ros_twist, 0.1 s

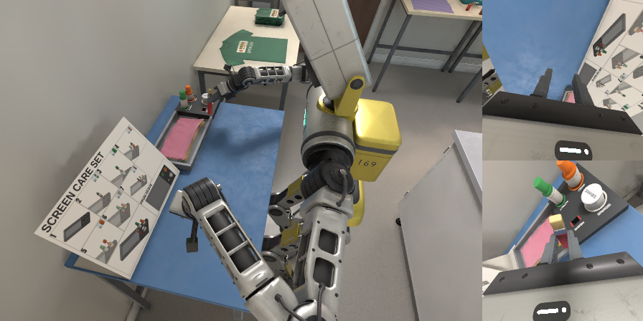R 502 -319 112, 75 4 -66, -34 -83 -44, 19. L 362 297 209, 29 -20 -93, 95 0 30, 40. Base. Camera 168 583 839, 14 -62 -77, -98 -22 0

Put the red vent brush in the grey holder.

right_twist: {linear: {x: 0.097, y: -0.050, z: 0.004}, angular: {x: -1.14, y: -0.37, z: 0.78}}
right_gripper: {position: 0.000}
left_twist: {linear: {x: 0.000, y: 0.000, z: 0.000}, angular: {x: 0.00, y: 0.00, z: 0.00}}
left_gripper: {position: 0.040}
cmd_vel: {linear: {x: 0.000, y: 0.000}, angular: {z: 0.00}}
